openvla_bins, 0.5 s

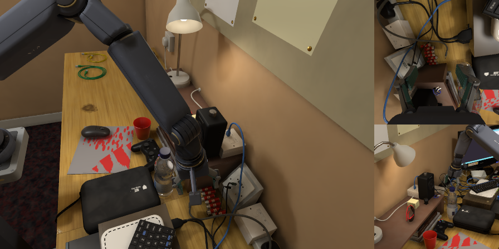R 29 169 600, 16 69 70, -98 19 3, 84. Camera 678, 9 -75 -66

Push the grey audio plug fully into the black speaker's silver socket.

118 176 180 123 103 156 58
